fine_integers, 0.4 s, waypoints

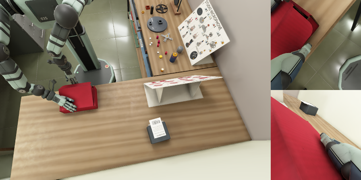R 524 -58 847, -10 43 -90, 85 51 14, 25, tips 47 87 62, 23 121 80, 4 129 85, -14 122 82. L 332 -17 897, -61 3 -79, -79 6 61, 25, tips 47 -87 63, 22 -121 81, 3 -130 85, -15 -123 79. Base. Camera 894 293 1754, -35 10 -93, 25 97 2
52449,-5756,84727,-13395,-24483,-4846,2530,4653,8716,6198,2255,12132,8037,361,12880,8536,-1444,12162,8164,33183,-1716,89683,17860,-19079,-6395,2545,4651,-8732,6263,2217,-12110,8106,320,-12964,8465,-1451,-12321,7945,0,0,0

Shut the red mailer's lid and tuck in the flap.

51879,-5720,84649,-13264,-24067,-4252,1058,4657,8717,6189,2254,11521,8732,380,12610,8825,-1341,11929,8488,33721,-1682,90421,17932,-19139,-6318,2813,4671,-8767,6274,2219,-12230,8002,327,-13435,7782,-1448,-12242,8149,14,5,1
